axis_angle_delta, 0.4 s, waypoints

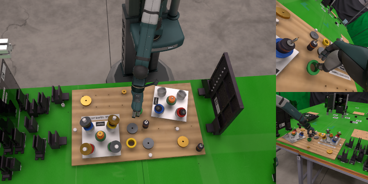R 549 -193 61, 1 0 -100, 92 -39 1, 20, tips 15 30 124, 21 64 125, 4 65 125. Base. Camera 1157 -405 1448, -46 15 -88, 22 97 6

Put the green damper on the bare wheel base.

position: 0.0 0.0 -1.0; rotation: 0.09 -0.95 0.30 0.1; gripper: 2.2; thumb: 0.0 -0.2 0.0; index: 0.0 0.1 0.0; middle: 0.0 0.0 0.0
